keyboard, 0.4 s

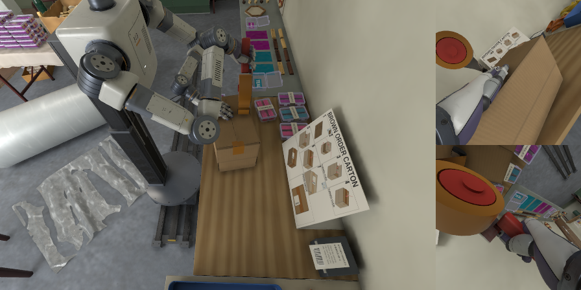R 145 514 771, 99 15 2, -14 78 61, 0, tips 52 68 101, 16 34 80, 5 30 78, -8 26 76, -18 27 77. L -59 764 670, 32 94 -15, -84 35 41, 29, tips 56 -104 74, 27 -143 97, 4 -153 102, -17 -144 98, -40 -123 85. Base. Camera 1719, -4 82 56, 100 5 0

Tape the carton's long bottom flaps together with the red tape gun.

R> d1 f9 w41 k6 L> x15 index -1 1 0 middle 1 1 2
